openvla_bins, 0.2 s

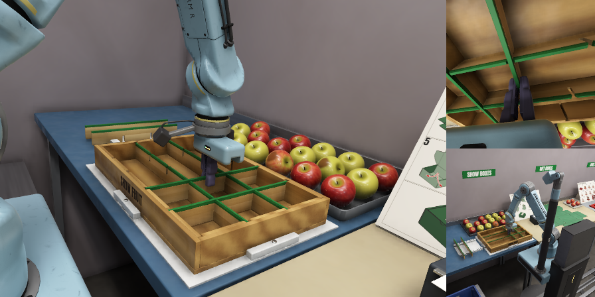R -29 56 643, -8 95 30, -59 -29 76, 4. Base. Camera 299, 8 -95 -30

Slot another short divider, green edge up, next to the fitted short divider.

128 130 129 128 128 128 49 128 128 128
